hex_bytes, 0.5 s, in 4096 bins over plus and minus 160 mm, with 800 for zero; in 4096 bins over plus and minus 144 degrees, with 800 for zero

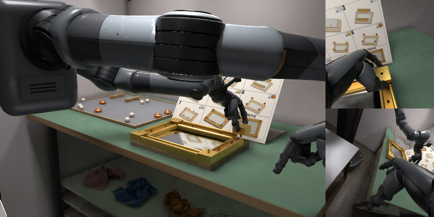R 293 290 590, -2 100 0, -62 -1 78, 71, tips 17 -13 122, 29 105 124, 6 43 75, -13 40 67. L 262 316 1022, 30 92 -25, -50 -7 -86, 25, tips 16 -17 124, 26 -72 125, 6 -45 63, -13 -42 56. Base. Camera 393, 0 25 97, 100 -1 0

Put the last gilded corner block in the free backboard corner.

8008008008008008004588008008008008008008008008008008008007E57F585D800800800E66800800800800800800800800800800800800800800800
